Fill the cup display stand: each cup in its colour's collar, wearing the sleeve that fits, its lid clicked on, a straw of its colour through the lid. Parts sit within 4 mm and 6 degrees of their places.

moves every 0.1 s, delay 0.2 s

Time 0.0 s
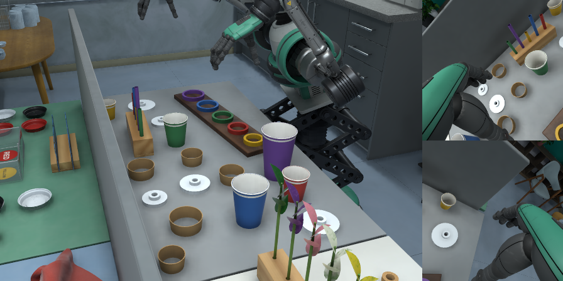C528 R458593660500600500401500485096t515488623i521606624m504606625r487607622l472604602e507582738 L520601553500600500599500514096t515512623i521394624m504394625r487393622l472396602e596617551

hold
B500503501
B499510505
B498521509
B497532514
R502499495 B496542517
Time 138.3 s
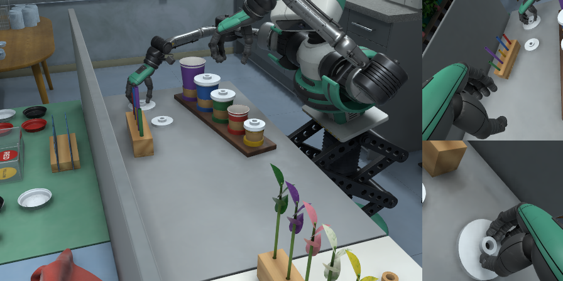C528 R439669645500600500416500445028t515522624i521566625m504566625r488563622l473566609e520620717 L518593540500600500590500456044t515483624i521424626m504424625r488423622l472421610e601593501

Rt500503500i500499500m500499500r500501499l500499500
Rt501508499i500499500m500497500
Rt501510498i500498499r500504500
Rt501510499i500496499m500497500r500501500l500499500
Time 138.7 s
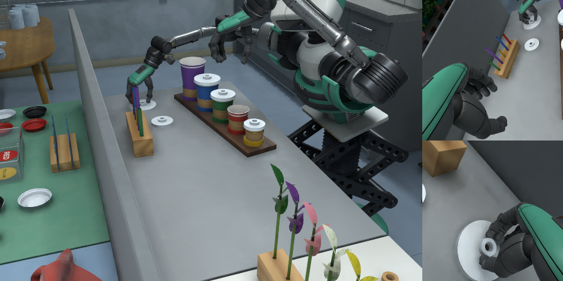C528 R439669645500600500416500445029t515521624i521563626m504568625r488556621l473562609e520620717 L518593540500600500590500456044t515483624i521424626m504424625r488423622l472421610e601593501

Ri500494498m500497499r500499500l500498500
Rt501507499i499495499
Ri499494499
hold
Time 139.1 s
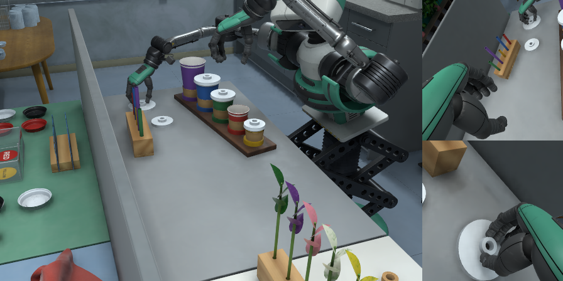C528 R439669645500600500416500445025t515524625i522565626m504565625r488560621l473562609e520620717 L518593540500600500590500456044t515483624i521424626m504424625r488423622l472421610e601593501

R500499500i500495499
R500490500
R500478500t501507499
R502463499t501505499m500499500
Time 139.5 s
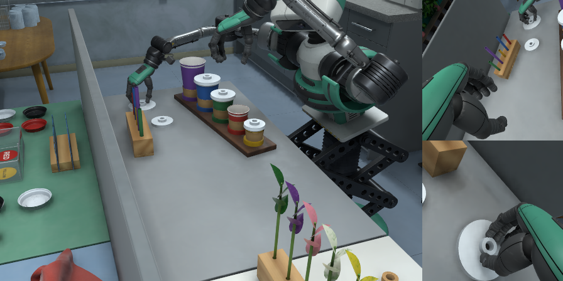C528 R439668645500600500416500445025t515524625i521564626m504565625r488559621l473561609e520620717 L518593540500600500590500456044t515483624i521424626m504424625r488423622l472421610e601593501

R504453499500501500500
R508447498500502500500t501506499
R513446497500504500500i499496499e502482500
R519448496500505500500e503482501
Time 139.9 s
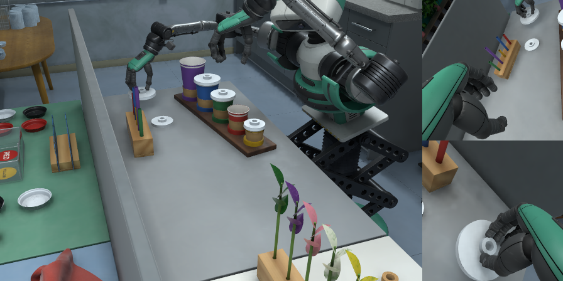C528 R440653645500600500416500446026t515524625i521564626m504565625r488559621l473561609e520616717 L518593540500600500590500456044t515483624i521424626m504424625r488423622l472421610e601593501

R525451496500507500500e505484503
R533456497500509500500t501507498i500495498m500498499e507485505
R539462500500511500500t501508498i500494498
R545470505500514500500
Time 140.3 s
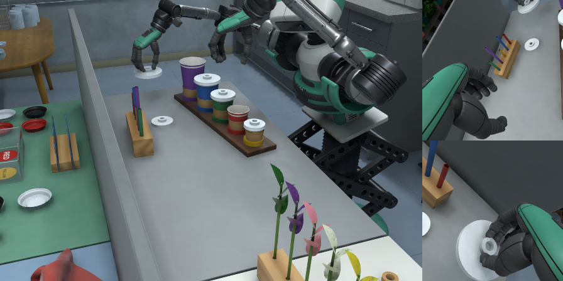C528 R449632643499600500412499453026t515524625i521564626m504565625r488559621l473561609e522610717 L518593540500600500590500456044t515483624i521424626m504424625r488423622l472421610e601593501

R549479510500515499500t501508499
R550486516500516499500
R549491522500516499500
R544496527501515499500
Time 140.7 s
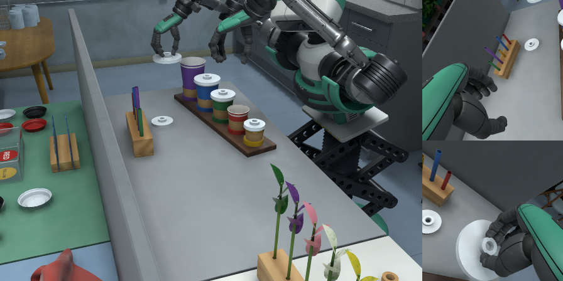C528 R467621645499600499404499471025t515524624i521564625m504565625r488559621l473561609e527606722 L518593540500600500590500456044t515483624i521424626m504424625r488423622l472421610e601593501

R537500527501513499500
R526505521500509499500
R515510514500505499500
R506508507
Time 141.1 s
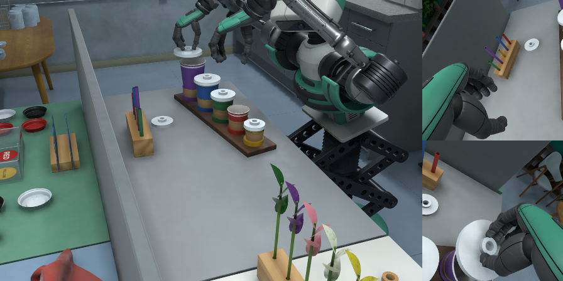C528 R484619656499600500400499491025t515524624i521564625m504565625r488559621l473561609e535608730 L518593540500600500590500456044t515483624i521424626m504424625r488423622l472421610e601593501

R502504502t501506499i500496499m500499500
hold
hold
R500504500501501499500
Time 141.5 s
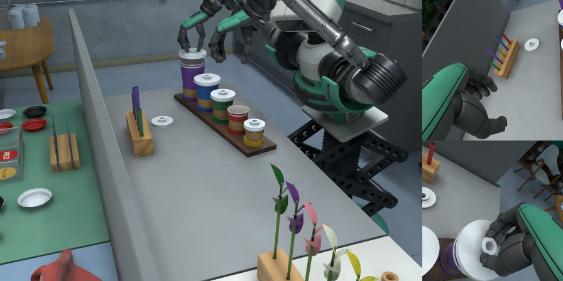C528 R487622658500600500400499494025t515524624i521564625m504565625r488559621l473561609e539610733 L518593540500600500590500456044t515483624i521424626m504424625r488423622l472421610e601593501

R499508499
R499513499501500499500
R500515500
R500514500
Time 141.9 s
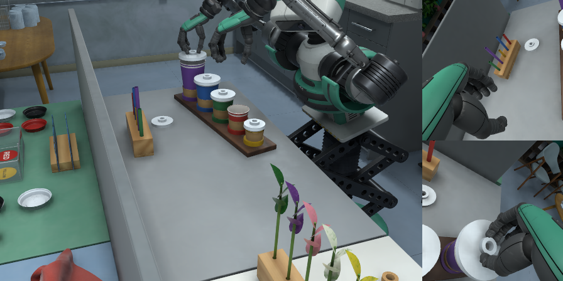C528 R487624658501600501400501494026t515524624i522564625m504565625r488559621l473561609e538610733 L518593540500600500590500456044t515483624i521424626m504424625r488423622l472421610e601593501

R500510500
R500508500
R500507500
R500509500i499496499m500498499
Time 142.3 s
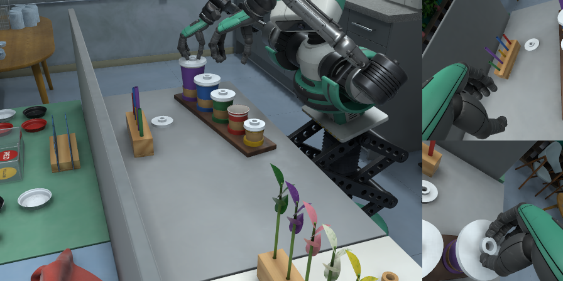C528 R487629658501600501400501494025t515524624i522564625m504565625r488559621l473561609e539612734 L518593540500600500590500456044t515483624i521424626m504424625r488423622l472421610e601593501

R500511500t501507499
R500512500t502508498i499495499
R500513501t501509498i500496499
hold
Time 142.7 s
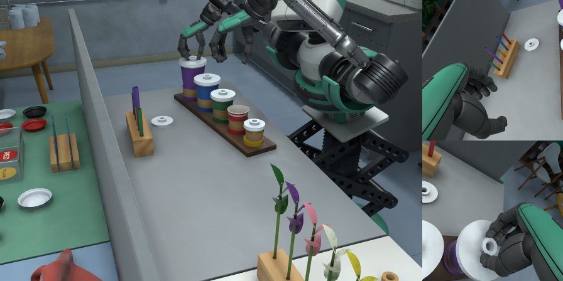C528 R487630658500600500400500494025t514524624i521564625m504565625r488559621l473561609e540613734 L518593540500600500590501456044t515483624i521424626m504424625r488423622l472421610e601593501

hold
hold
R500507501t501504500i500498500m500499500
R500503501t500500501i499500500m500499500
R500501500t500499500i500501500m500501500r500501500l500501500
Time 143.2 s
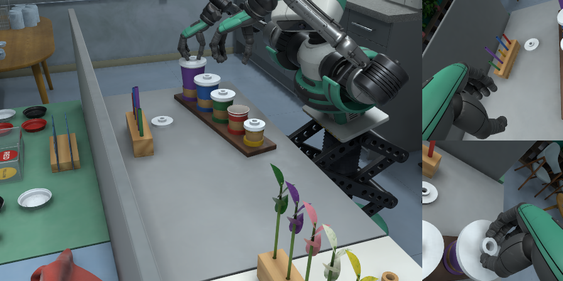C528 R487630658500600500400500494025t514524624i521564625m504565625r488559621l473561609e540613734 L518593540500600500590501456044t515483624i521424626m504424625r488423622l472421610e601593501

R500500500t500498500i500502500m500502500r500502500l500502500
R500499500t500498499i500503500m500503500r500503500l500503500
R500497501t500497499i500504500m500503500r500504500l500504500
R500488500t500492500i500512500m500510500r500510500l500513500e500494499
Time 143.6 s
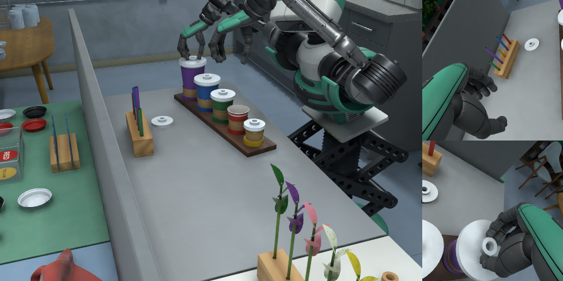C528 R487630658501600501400501494028t514522624i521565625m504566625r488560621l472562609e539613734 L518593540500600500590500456044t515483624i521424626m504424625r488423622l472421610e601593501

R500479499t501493500i500512500m500511500r500516500l499516500e496490496
R497476494500502500500t501496500l500513500e491485491
R493481487500504500500t501499500r500509500l500507500e485485487
R488489477500507500500e477483478
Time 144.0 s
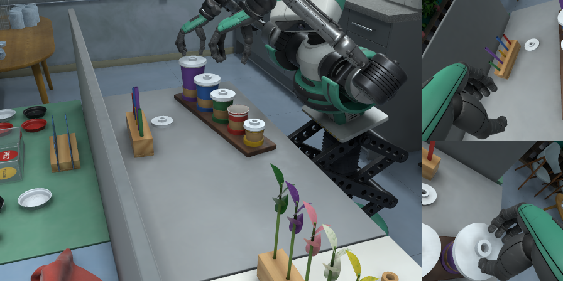C528 R487624658501600501400501494046t514515624i521577625m504576625r488573621l472576609e539610733 L518593540500600500590500456044t515483624i521424626m504424625r488423622l472421610e601593501

R483498468500510500500
R479507461500513501500
R476514457500514501500
R476520456500514501500
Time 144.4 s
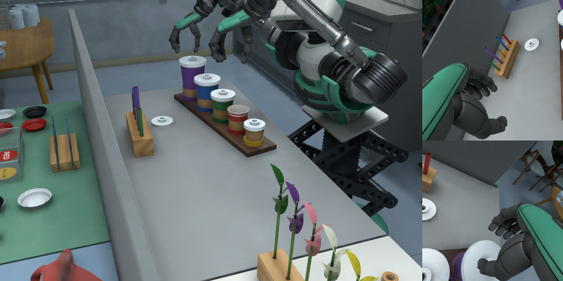C528 R481620647501600501400501506049t515515624i521579625m504578625r488578621l472580609e530603724 L518593540500600500590500456044t515483624i521424626m504424625r488423622l472421610e601593501

R477523458500513501500
R478526459499513501500
R479529461499513501500
R480535464500512501500
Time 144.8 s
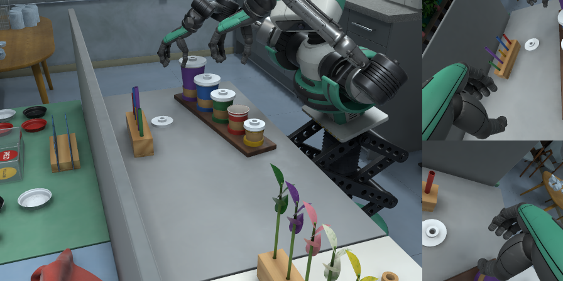C528 R471629630501600501403501525049t515515624i521579625m504578625r488578621l472580609e517599707 L518593540500600500590500456044t515483624i521424626m504424625r488423622l472421610e601593501

R482538468500510501500
R486542475499508501500
R490544482499506501500
R495539490e495512487
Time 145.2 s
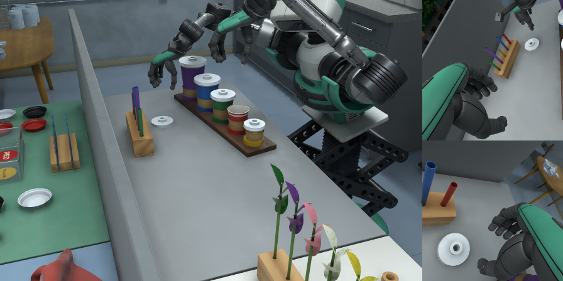C528 R463643615501600500409500541049t515515624i521579625m504578625r488578621l472580609e510602689 L518593540500600500590500456044t515483624i521424626m504424625r488423622l472421610e601593501

R498529495
R500514498
R500505500500501500500
R500500501
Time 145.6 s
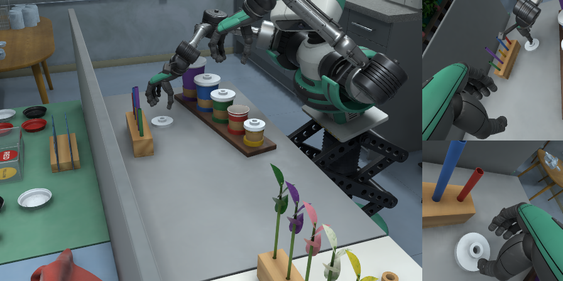C528 R461658611500600500410500544049t515515624i521579625m504578625r488578621l472580609e507607683 L518593540500600500590500456044t515483624i521424626m504424625r488423622l472421610e601593501

R500500501500500500500
R501501500t500503500i500498500m500497500r500498500l500497500
R501509500t500506500i500496500m500495500r500495500l500495500
R501518500i500496500
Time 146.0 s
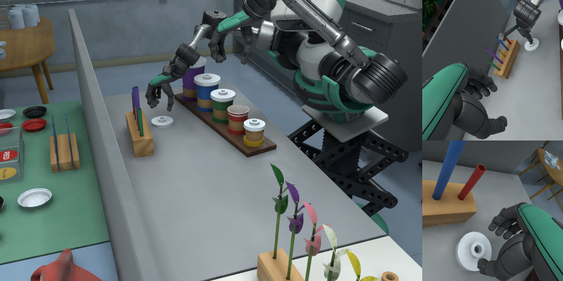C528 R461658611500600500411500545049t515515624i521579625m504578625r488578621l472580609e507607682 L518593540500600500590500456044t515483624i521424626m504424625r488423622l472421610e601593501

R500523501t500504500i500496500m500497500r500496500
R500522501t500501500i500500501m501500500
R501516500t500505500i500498500m500499500
R501509500t500499500i500501500m500500501
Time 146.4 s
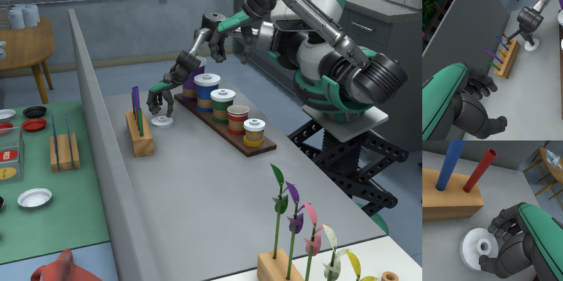C528 R461666611500600500411500545038t515520624i521574625m504573625r488573621l472576609e507610682 L518593540500600500590500456044t515483624i521424626m504424625r488423622l472421610e601593501

Rt500504500i500497500m500498500
R500501500t500499500i500499500m500499500
Ri500500501
Rt500504500i500498500m500499500
Rt500505499m500498499r500495500l500494500
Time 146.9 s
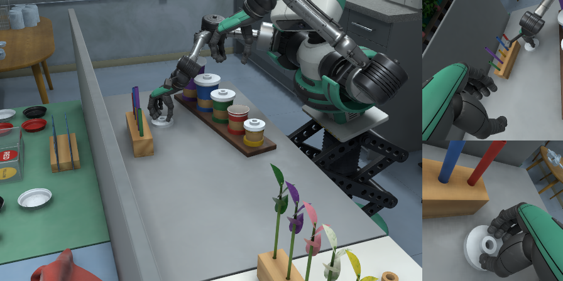C528 R461669611500600500411500545035t515523624i521573625m504572625r488573621l472576609e507612682 L518593540500600500590500456044t515483624i521424626m504424625r488423622l472421610e601593501

Rt500506499i500497499m500497499r500494500l500493500
Rt500506499i500496499
Rm500498500r500497500
Rl501499500
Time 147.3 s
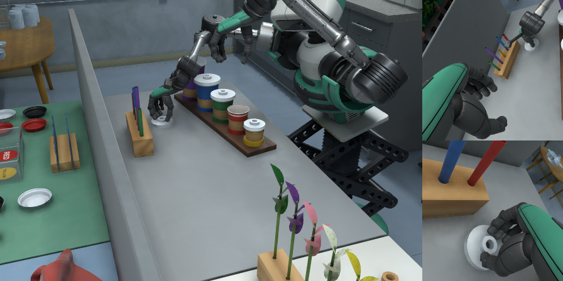C528 R461669611500600500411500545029t515526624i521571625m504570624r488568621l472570609e507612682 L518593540500600500590500456044t515483624i521424626m504424625r488423622l472421610e601593501

Ri500498500m500498500l501499500
Rt500503500r500499500
R500499500i500497500m500498500l500499500
R501491499t500504499m500498500r500499500l500498500
R502482497500499500500t500503499m500497500r500498500
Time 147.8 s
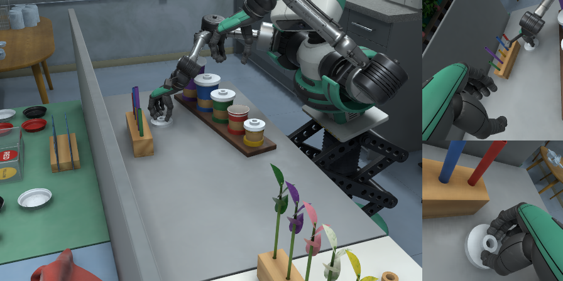C528 R461669611500600500411500545027t515528624i521570625m504569625r488566621l473568609e507612682 L518593540500600500590500456044t515483624i521424626m504424625r488423622l472421610e601593501

R505473487500495500500l500498500
R510471477500490500500t500503500
R516471467500486500500
R520475463500483500500
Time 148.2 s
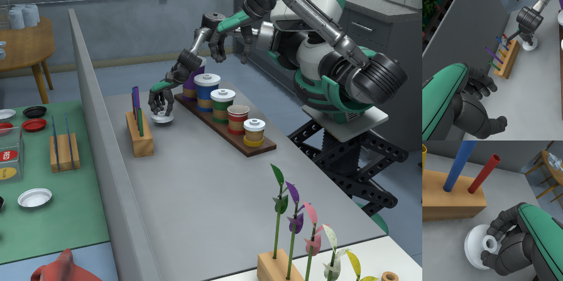C528 R462661608500600500409500541026t515527624i521569625m504568625r488564621l473566609e507609681 L518593540500600500590500456044t515483624i521424626m504424625r488423622l472421610e601593501

R523478463500482500500
R524482466500482500500t501505499r500499500l500499500
R526484470500482500500
R527485474500481500500
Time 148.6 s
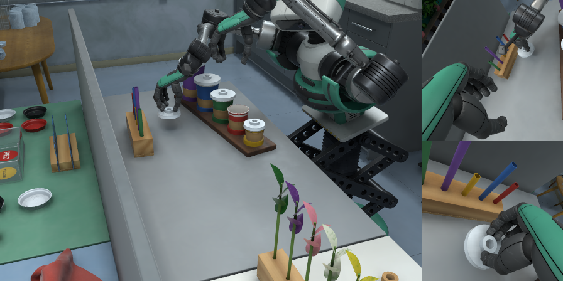C528 R471652593500600500402500518026t515527624i521569625m504568625r488564621l473565609e507605675 L518593540500600500590500456044t515483624i521424626m504424625r488423622l472421610e601593501

R529486478499481500500
R529488482499481500500
R531489486500481499500
R532489490500482499500
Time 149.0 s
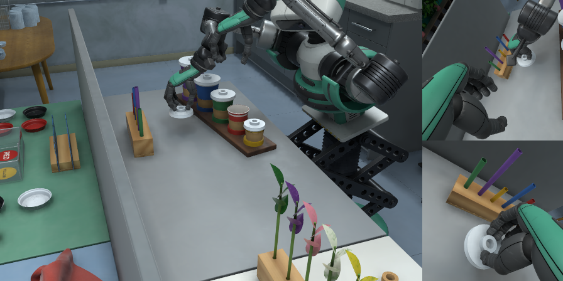C528 R482646582499600500400499491026t516528624i521569625m504568625r488563621l473565609e508602671 L518593540500600500590500456044t515483624i521424626m504424625r488423622l472421610e601593501

R534489494500482500500
R535490498500482500500
R537491502500481499500
R538491505500481499500
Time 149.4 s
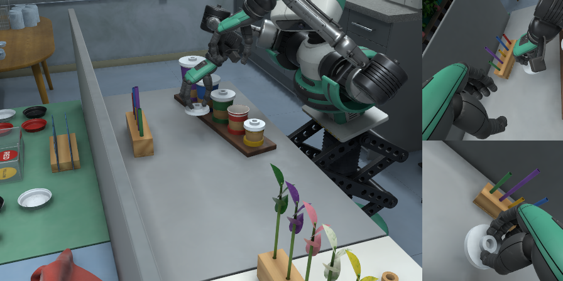C528 R496641579499600500406499465026t516528624i521569625m504568625r488563621l473565609e508600672 L518593540500600500590500456044t515483624i521424626m504424625r488423622l472421610e601593501

R539492509500481499500
R540493513500482500500t499504499m500497499
R540496516500483500500t499505499i500497500e502498520
R537499517500484499500t499506499
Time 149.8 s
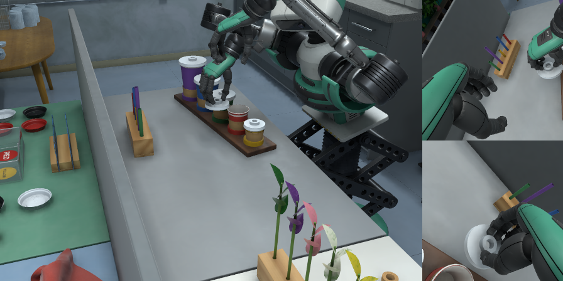C528 R511638581500600500419500441026t516528624i521569625m504568625r488563621l473565609e509599677 L518593540500600500590500456044t515483624i521424626m504424625r488423622l472421610e601593501

R528503515500488499500t500507498
R518506510500492499500i500496499m500496499r500499500l500499500
R509506505t501506499i500497499
R503502502t500504499
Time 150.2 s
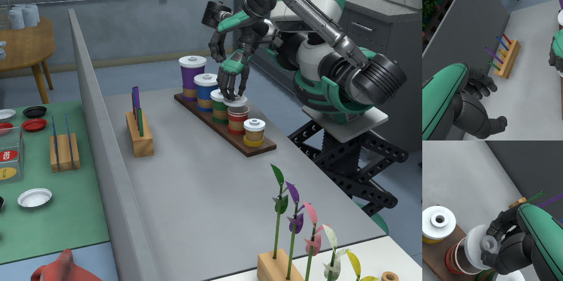C528 R525638587499600500432499426025t515528624i521569626m504568625r488563621l473565609e509600685 L518593540500600500590500456044t515483624i521424626m504424625r488423622l472421610e601593501

Rt500505499
hold
R500500500i500498500m500497499
R501504500501500500500
R502508500
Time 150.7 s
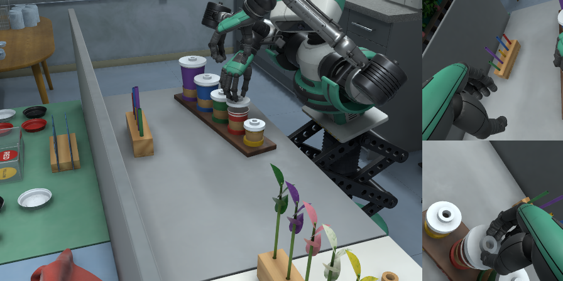C528 R526639588500600500434500425025t515527624i521568625m504567625r488562621l472564609e509601686 L518593540500600500590500456044t515483624i521424626m504424625r488423622l472421610e601593501

R501513500501500501500
R500515500
R501514500
R501510500
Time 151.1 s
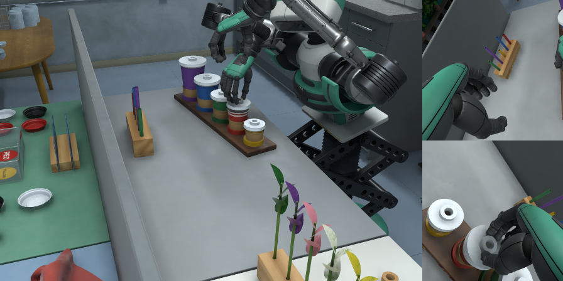C528 R527642588500600501434500425025t515527624i521568626m504567625r488562621l472564609e509601685 L518593540500600500590500456044t515483624i521424626m504424625r488423622l472421610e601593501

R500508501
R500507501
R500509501t501506499i499498500
R500511500t501507499
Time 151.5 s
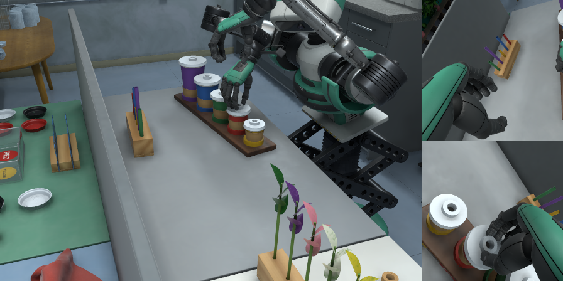C528 R527647588499600501434500425025t515527624i521568625m504567625r488562621l472564609e509603685 L518593540500600500590500456044t515483624i521424626m504424625r488423622l472421610e601593501

R500512501i500496499
R500513501
hold
hold
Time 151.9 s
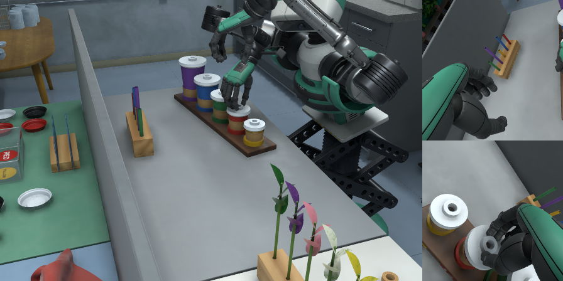C528 R527647588499600500434499425025t515527624i521568625m504567625r488562621l472564609e508604685 L518593540500600500590500456044t515483624i521424626m504424625r488423622l472421610e601593501

R499508501t500504500i500498500m500498500
R500503501t501500500i500500501m500500501
R500501501t500499500i500501500m500501500r500501500l500501500
R500500501t500498500i500502500m500502500r500502500l500502500
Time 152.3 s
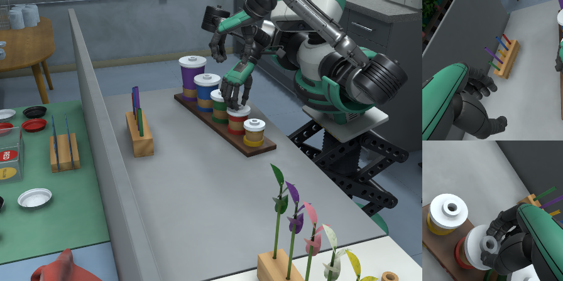C528 R527647588499600501434500425025t515527624i521568625m504567625r488562621l472564609e508604685 L518593540500600500590500456044t515483624i521424626m504424625r488423622l472421610e601593501

R500499501t500497500i500503500m500503500r500503500l500503500
R500497501t500497500i500504500m500503500r500504500l500504500
R500491500t500492500i500509500m500507500r500511500l500511500
R500485500i500506500r500511500l500512500
